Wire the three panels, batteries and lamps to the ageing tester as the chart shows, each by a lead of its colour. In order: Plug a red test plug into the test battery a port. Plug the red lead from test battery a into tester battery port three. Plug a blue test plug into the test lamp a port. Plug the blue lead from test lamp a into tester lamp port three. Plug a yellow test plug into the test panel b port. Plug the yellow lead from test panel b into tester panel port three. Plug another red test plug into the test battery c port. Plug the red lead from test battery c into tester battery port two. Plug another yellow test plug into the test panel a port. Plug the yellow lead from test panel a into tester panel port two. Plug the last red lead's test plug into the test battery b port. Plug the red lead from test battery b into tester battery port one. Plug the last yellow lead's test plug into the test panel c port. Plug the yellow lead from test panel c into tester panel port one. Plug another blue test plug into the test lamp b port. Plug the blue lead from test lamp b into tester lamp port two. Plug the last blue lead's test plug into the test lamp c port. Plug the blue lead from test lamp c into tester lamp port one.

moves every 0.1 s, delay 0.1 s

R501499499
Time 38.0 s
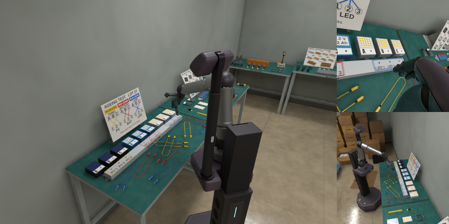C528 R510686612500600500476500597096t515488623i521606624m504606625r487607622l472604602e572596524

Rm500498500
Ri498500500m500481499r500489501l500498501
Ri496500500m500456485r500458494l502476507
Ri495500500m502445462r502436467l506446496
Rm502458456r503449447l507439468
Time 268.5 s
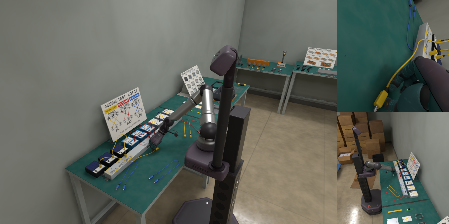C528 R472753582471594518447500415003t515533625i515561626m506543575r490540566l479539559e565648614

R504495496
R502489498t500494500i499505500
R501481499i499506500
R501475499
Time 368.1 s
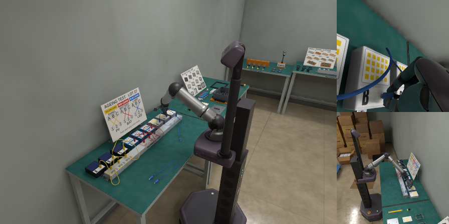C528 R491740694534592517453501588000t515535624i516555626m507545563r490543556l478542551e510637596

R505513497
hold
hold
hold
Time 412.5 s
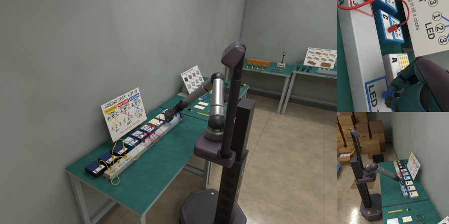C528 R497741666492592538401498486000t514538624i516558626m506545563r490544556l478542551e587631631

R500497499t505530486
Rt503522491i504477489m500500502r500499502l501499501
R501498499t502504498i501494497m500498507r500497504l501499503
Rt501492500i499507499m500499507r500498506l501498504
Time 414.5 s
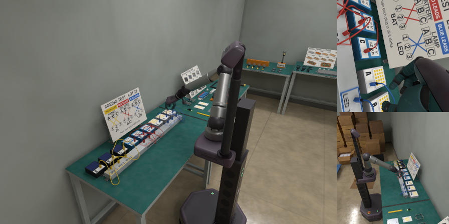C528 R501704657493592538401498486012t515527624i515566625m506544574r490540567l479539560e592606602

R552494481
R552498478
R546500477
R534500481e519497471
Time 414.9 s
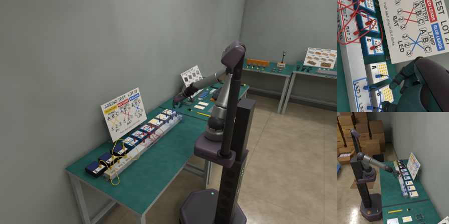C528 R517700653493592538401498486012t515527624i515566625m506544574r490540567l479539560e604604591

R523501486e509497479
R512501492e502497487
hold
hold
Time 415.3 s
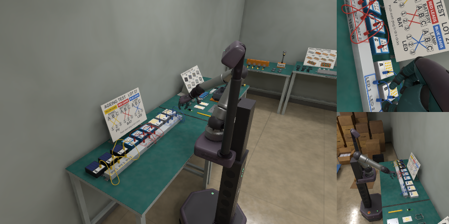C528 R527700648493592538401498486012t515527624i515566625m506544574r490540567l479539560e609604583

hold
hold
hold
hold
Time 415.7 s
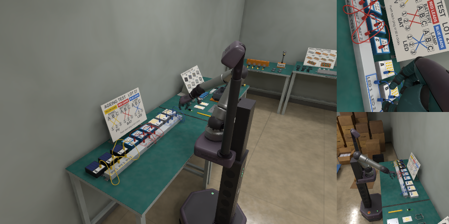C528 R527701648493592537401498486012t515527624i515566625m506544574r490540567l479539560e609603583

R501500500
hold
hold
hold
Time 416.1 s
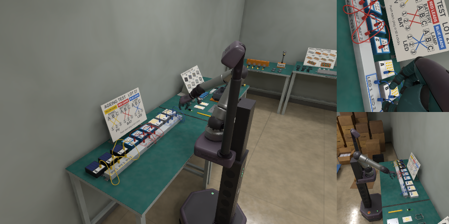C528 R527701648493592537401498486012t515527624i515566625m506544574r490540567l479539560e609603583

done
